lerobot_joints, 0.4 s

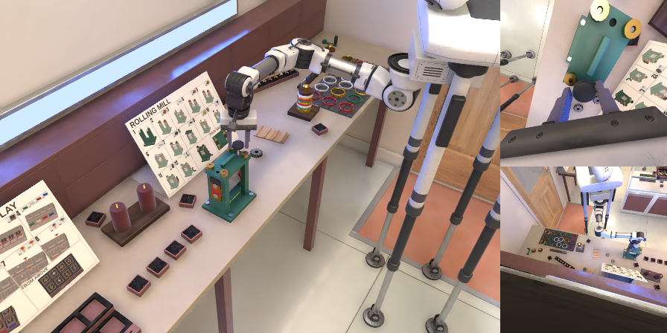R joints 16 99 -83 88 -82 97 -33, 732 264 222, 2 0 -100, 96 27 2, 43. Torso joints 631. Base. Camera 440 1343 1110, 17 -73 -66, -97 -23 0
{"j1.pos": 16.2, "j2.pos": 99.1, "j3.pos": -82.7, "j4.pos": 88.2, "j5.pos": -82.4, "j6.pos": 97.4, "j7.pos": -32.5, "grip.pos": 39, "t1.pos": 631.4, "forward.pos": 0.0, "left.pos": 0.0, "turn_left.pos": 0.0}

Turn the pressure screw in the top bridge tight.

{"j1.pos": 16.2, "j2.pos": 97.5, "j3.pos": -81.1, "j4.pos": 88.3, "j5.pos": -83.8, "j6.pos": 98.6, "j7.pos": -88.2, "grip.pos": 39, "t1.pos": 631.3, "forward.pos": 0.0, "left.pos": -0.1, "turn_left.pos": 0.0}
